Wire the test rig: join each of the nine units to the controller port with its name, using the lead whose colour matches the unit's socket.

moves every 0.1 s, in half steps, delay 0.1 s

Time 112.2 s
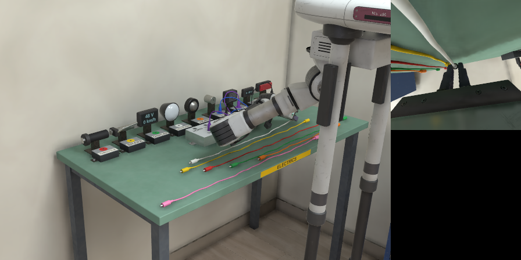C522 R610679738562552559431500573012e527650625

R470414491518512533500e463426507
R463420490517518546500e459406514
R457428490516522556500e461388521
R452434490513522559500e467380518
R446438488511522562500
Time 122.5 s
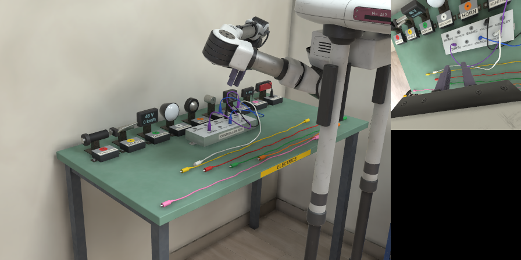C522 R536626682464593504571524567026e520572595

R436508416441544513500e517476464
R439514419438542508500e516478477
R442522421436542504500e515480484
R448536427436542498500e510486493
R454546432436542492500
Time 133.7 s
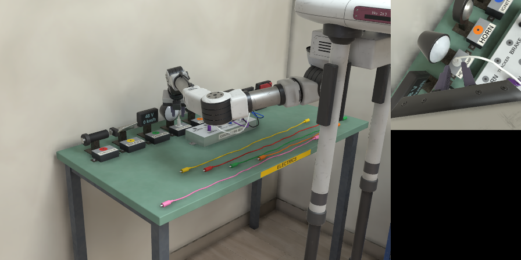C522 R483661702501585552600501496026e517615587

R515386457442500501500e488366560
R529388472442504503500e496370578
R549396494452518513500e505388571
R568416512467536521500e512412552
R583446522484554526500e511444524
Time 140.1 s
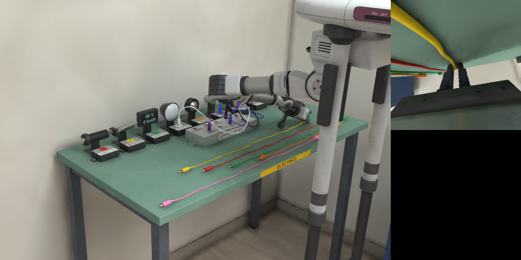C522 R624681741558558557430500572012e523619653

R466414493500488494500e476452461
R444408489491476489500e471462440
R433412487481464485500e471458435
R429422486471456481500e475454441
R430432487467452480500
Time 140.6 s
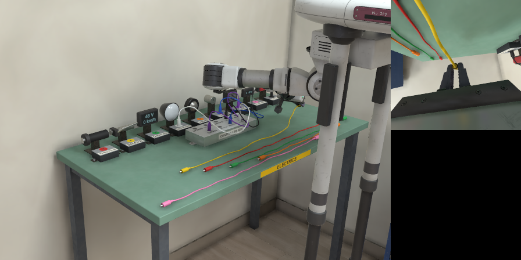C522 R614661740553558562420508560012e518606643

R427440487464450480500
R425446487464448480500
R420454486463448482500
R416460485464448483500
R413468482464448483500e499450460
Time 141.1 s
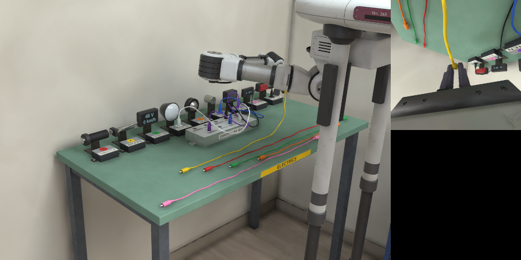C522 R595646736536570562407535513012e515594631

R413474479464448483500e500454462
R414482478465448481500e502462466
R414490475465448481500e502472469
R416496473465446479500e502476469
R415498470467446477500e503480473
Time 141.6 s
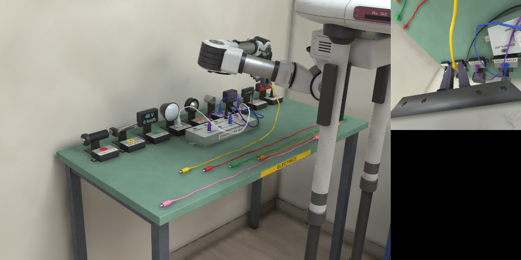C522 R573640730521583551421545460012e515584622

R417498469469446477500e502484469
R417500469471446476500e500492470
R420500469472446474500e500496470
R420498469474446473500e500498470
R421498467475446471500e499504469
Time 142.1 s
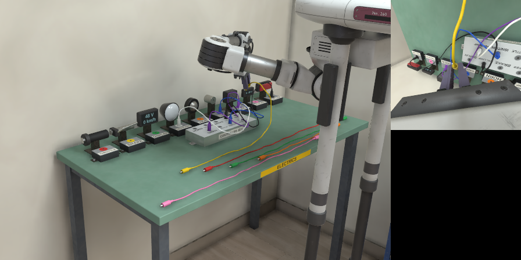C522 R552639723519591537461542418012e515581614

R422498466478448468500e499506469
R422500469478448465500e499508469
R421500470479448464500e499512472
R421508470480450463500e496524477
R424520473482452461500e494534486
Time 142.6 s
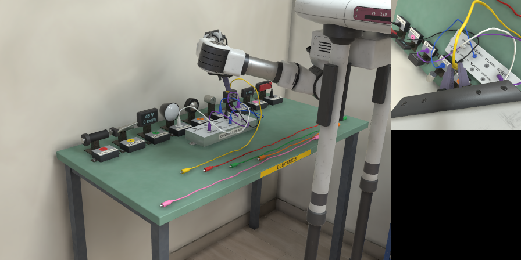C522 R532638715530591530513527405012e515583607

R446552482480462463500e492548500
R471580493482472464500e489562517
R497592500486484474500e491562522
R506586503491492486500e495554514
R509568503e497536509
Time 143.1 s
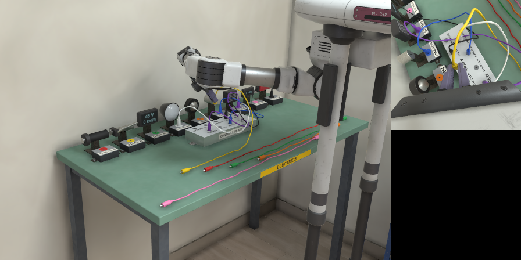C522 R521652711549583527547502411012e513595607

R504550501e499524504
R501528501e500512500
R500512500e500506500
hold
hold
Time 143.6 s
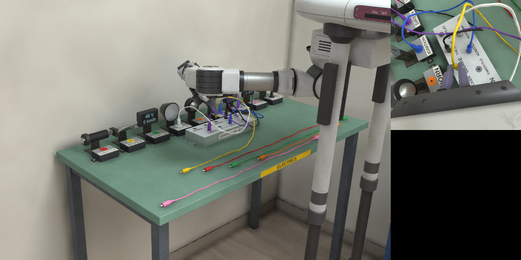C522 R522663712550583526547500412012e512601608

hold
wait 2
R501506501
R501514501
R501516501
R500514500
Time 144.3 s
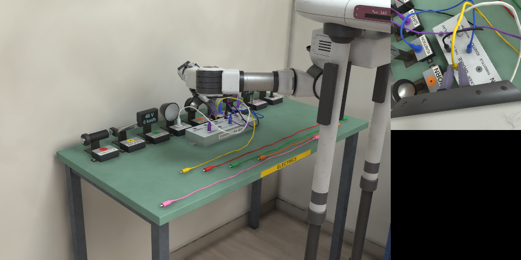C522 R522664712550583526547500412012e512602609

R500514500
R500516500
R500518500
R500520500e500508503
R500528500e496508504
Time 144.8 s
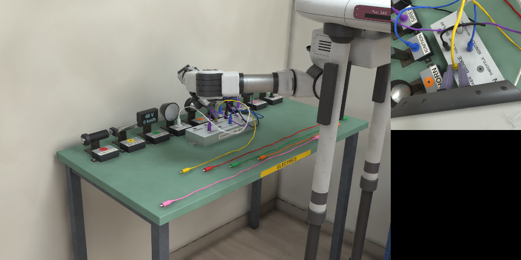C522 R522668712550583526547500412012e512604609

R501534501e500512503
R501530501e500512503
Re500508506
hold
hold
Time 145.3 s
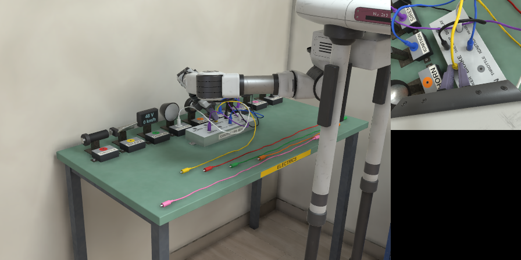C522 R522670712551582527547500412012e512606609

hold
R501512501
R501500501497500500514
R501498501
R501498501499500501500
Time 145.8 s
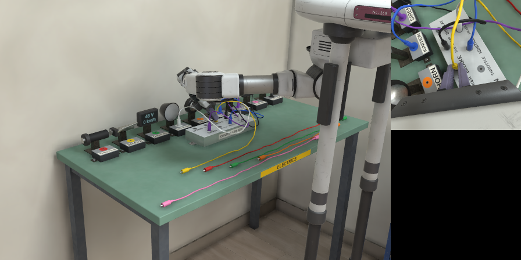C522 R522670712551582527547499412012e512606609

hold
hold
hold
R499496499
R491478495e500484494
R481458491499500501500e501468493
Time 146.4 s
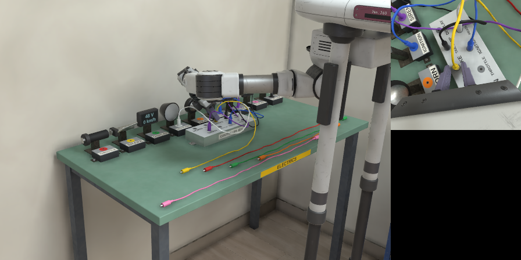C522 R522669712550582526547500412026e512605609

R471436484495500509500e501450493
R464420480491500519500e504428496
R455404472484500532500e511394500
R452396466476500543500e521376506
R456388459473500549500e528378502
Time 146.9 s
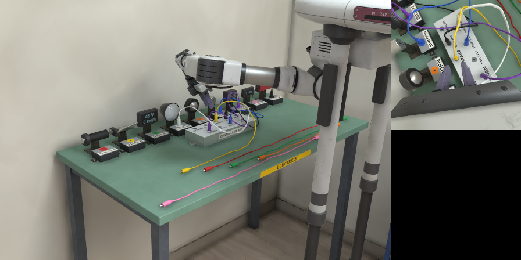C522 R514653707540589521547500412026e513590607

R466392446472500551500e525416491
R473418420471500552500e518454463
R479452396471500555500e512486443
R481490379472498553500e510502425
R485518372475498550500e510514419
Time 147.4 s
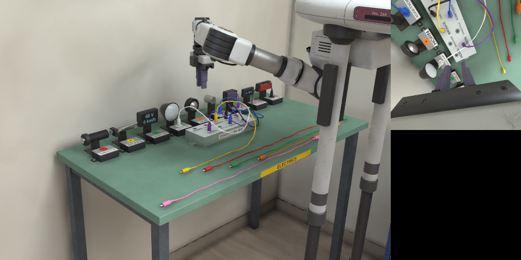C522 R506630691496600498547500412026e519571601

R488536369473498546500
R490546370472496545500
R488552372470494544500
R487558376470492541500
R485566385472488539500e509490487
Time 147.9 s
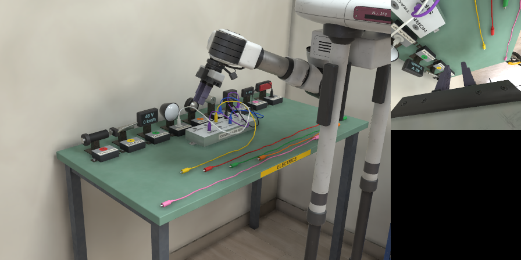C522 R503637661459588478549501413026e524569584

R483574392473484538500
R487582403476480535500
R490588417480478530500e470544535
R495588435486478517500e471548534
R500580450493482507500e479548519
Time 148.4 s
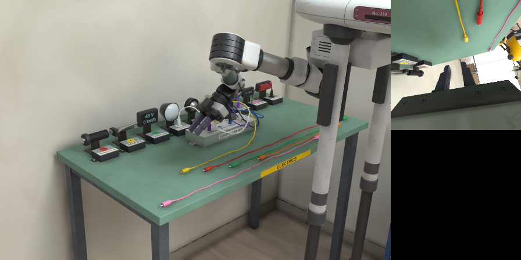C522 R498657632437561451562500421026e522573585

R502564466497488500500
R502546477
R500524489
hold
hold
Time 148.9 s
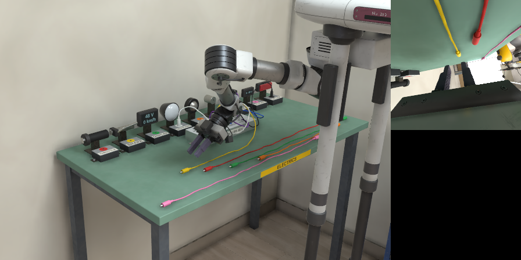C522 R498671623440557443569500427026e519582586

hold
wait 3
R494508489
R486518476500498500500
R480528468
R480532465499498501500
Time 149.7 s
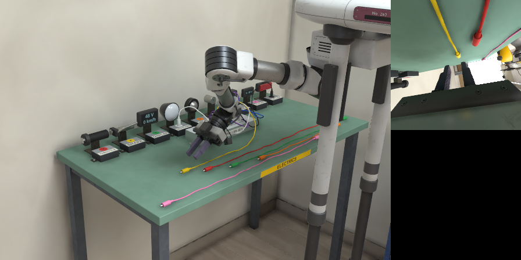C522 R497673621441557443569500428026e519582585

R482532470
R484530477
R488526486
R493522490
hold
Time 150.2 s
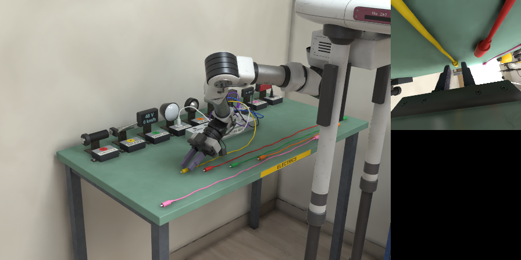C522 R492680614441557442570500428026e519586582

hold
hold
R500502500500500500474
hold
hold
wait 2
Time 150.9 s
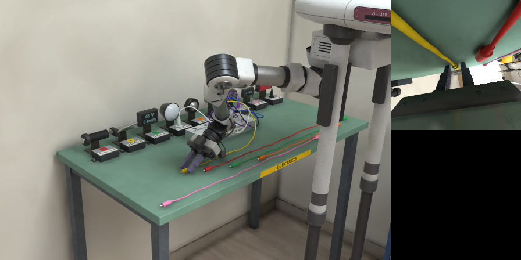C522 R492682614441556442570500428016e519587582

hold
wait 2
R499480499
R496456502503500500500
R488428508506500505500
R478414518512498508500
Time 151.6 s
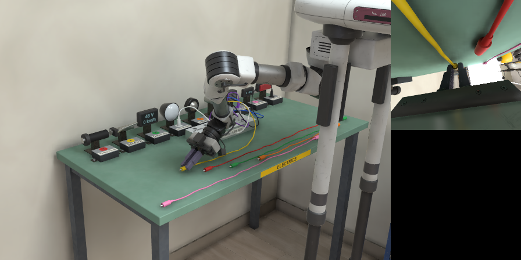C522 R492678614441557443570500428012e520584580

R467408527524490509500e532462454
R457408534538480506500e536478441
R452416537548472504500
R449426543552470502500
R446440546557470501500
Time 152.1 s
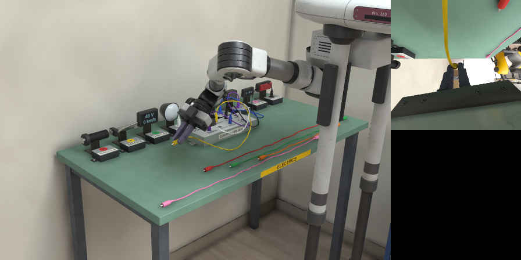C522 R483656621444567451577521440012e528575570

R444448549558472499500
R441458549558472499500e505528477
R440466553559472498500e499536483
R438472557561472496500e494544489
R436478560562474495500e489550498
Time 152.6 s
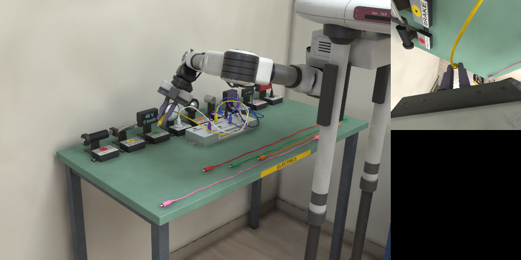C522 R469643634454586477588541478012e530580563

R436486563561476494500
R434492565559478492500
R433496569561478491500
R432500570560478488500e480568525
R435514570559478487500e478570529
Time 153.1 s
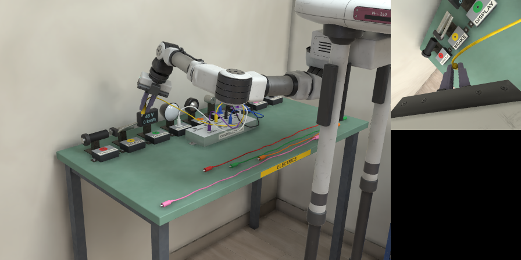C522 R455639648461591512592537515012e526595565

R440532567555478482500e480576536
R455564557545480479500e486580536
R473594541532484478500e493578531
R488604524518490484500e498568523
R495590514508496491500e502552515
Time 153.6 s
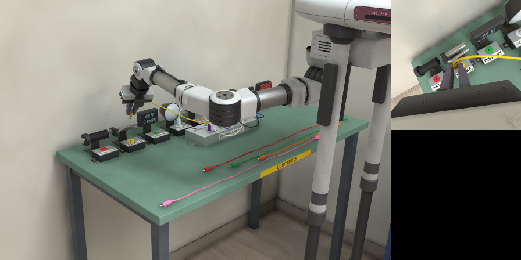C522 R440648664470583546590508544012e522614574

R499570507
R500550503
R500528500
hold
hold
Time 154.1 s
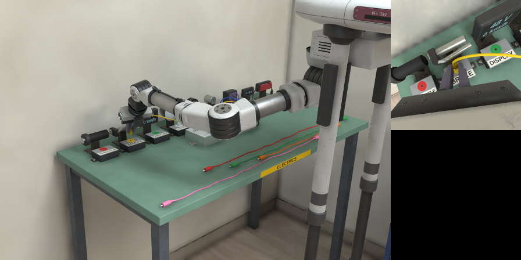C522 R439666667473582550588500547012e522623576

hold
hold
hold
hold
hold
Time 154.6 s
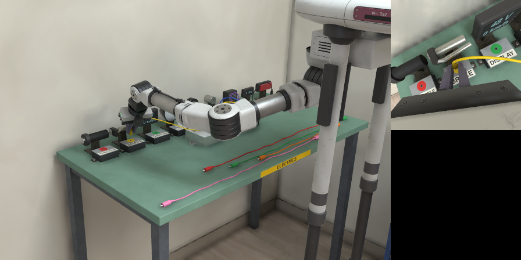C522 R439667667473582550588500547012e522623576

hold
hold
R499506499
R499514499
R500518500
R500516500
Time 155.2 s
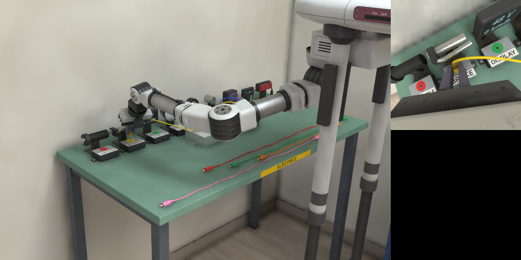C522 R439669666473582550588500547012e522624576

R500514500
R500514500
R501516501
R500522500
R500534500
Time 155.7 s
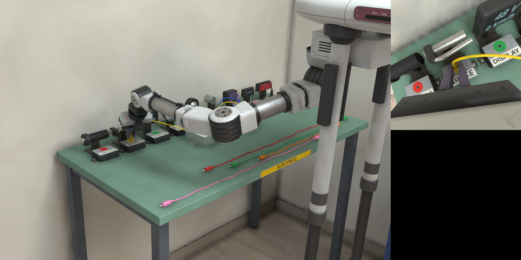C522 R439671666473582550588500547012e523626577

R500542500e502512504
R500538500
hold
hold
R500518500
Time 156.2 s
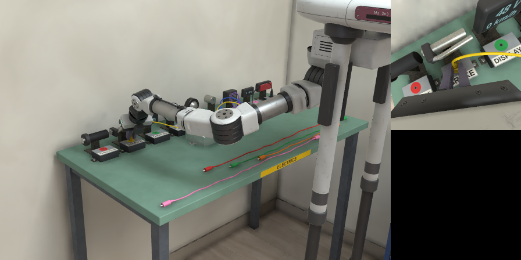C522 R439673666472581552588501547012e524627576

R500504500494500495514
R500500500
hold
hold
hold
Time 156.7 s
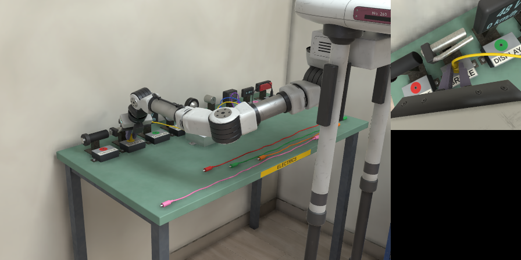C522 R439673666473582551589500547015e523627577

hold
R500498500
hold
R501496499
R505480491
R509456481497500500500
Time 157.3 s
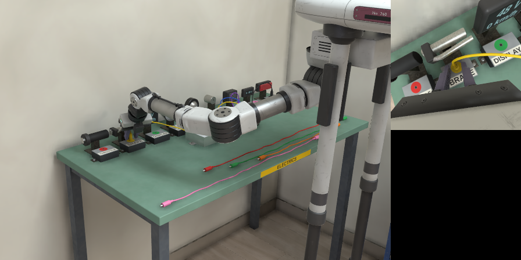C522 R439673666474582550588500547026e523626577

R514432470490500496500e496452480
R520418464481500491500e490428488
R525402455467500483500e480398506
R531392455455500475500e474382531
R538382467447500472500e472374559
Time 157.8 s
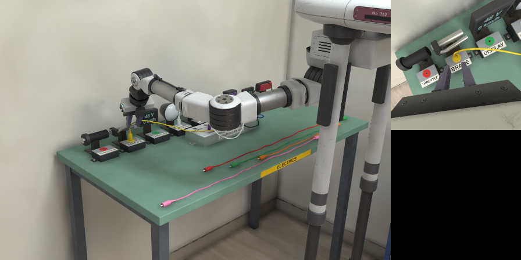C522 R443656659479590539588501547026e522612573

R549384486447504475500e474382577
R564398508450520489500
R580422525459538503500
R592448539469554512500
R598476547478562518500e511462491
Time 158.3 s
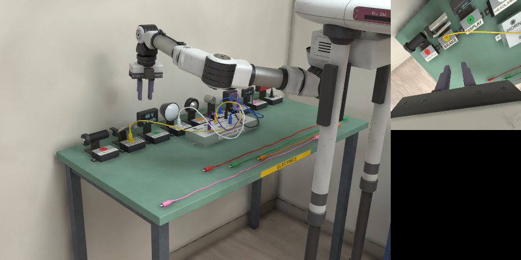C522 R455631656493600502592506539026e518586586

R597496549484568518500e511472488
R595504550484572518500
R591506549484574515500
R588506552485574516500e502486507
R584506551484574515500e500484511
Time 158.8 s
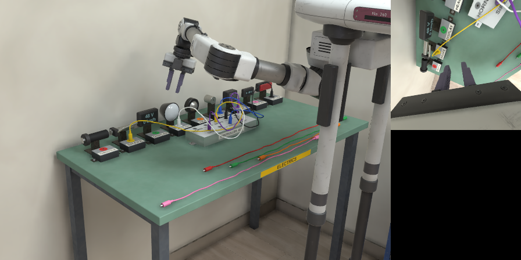C522 R482627668473596493593524474026e520580585

R585506549482574516500e499484518
R585506552484574515500e498484523
R587506553484574515500
R588504555485576513500
R590504556486576512500
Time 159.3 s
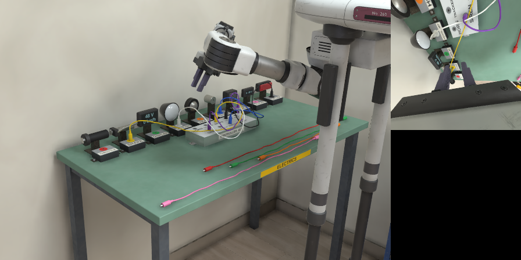C522 R501629680459591501559527424026e520575589

R591506558489574512500e494494536
R594508557489574512500e494492538
R596506559492574512500e494496538
R597506557493576510500e493504540
R600508557496574510500e492508541
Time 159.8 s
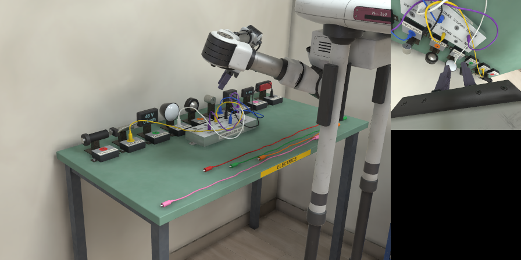C522 R525630694455587520496520402026e518574599

R604508559497574509500e489512541
R608510557502574507500e492516544
R610510556503574506500e492520544
R612510555507572504500e490524543
R615510555511570502500
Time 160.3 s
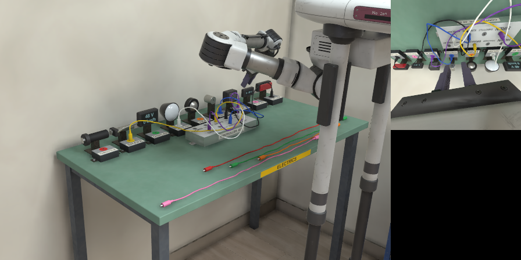C522 R553633710471584546431515429026e516577610

R618510552514568502500
R621512552516568501500
R622512551517566499500
R623512549521564498500e502542562
R625512548523564499500e507544569
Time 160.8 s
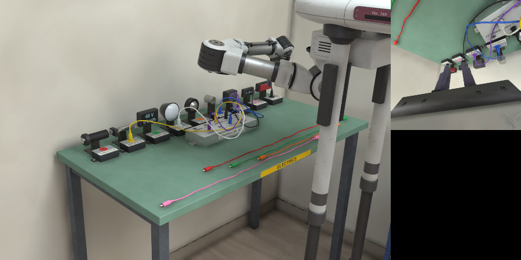C522 R581635722500578562404517478026e515586625

R626512546526562502500e511546576
R626512549527558503500e517542581
R625514548528556505500
R625518548530554506500
R625522548530550506500
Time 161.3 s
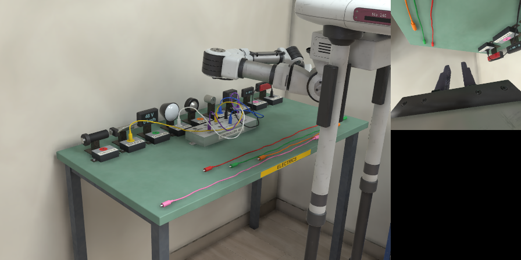C522 R616639735537563568409513539026e518596645

R621542547526544505500
R612562547517536505500
R598584542507526504500
R581598537502518504500
R559598528494510503500e553562552
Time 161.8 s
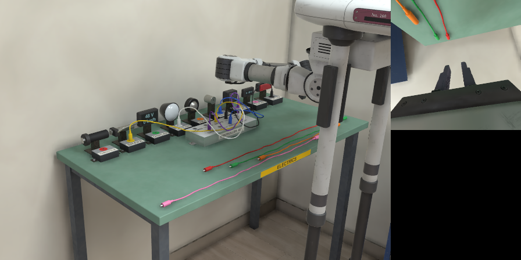C522 R645650746558554561428499570026e531607668

R542588520492504503500e542550537
R527570515
R520552511
R510528507
hold
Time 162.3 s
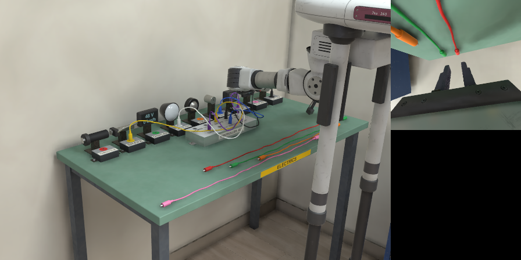C522 R656670751560557556432500573026e542619677

hold
hold
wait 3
R507508510
R516518523499500501500
R524528533
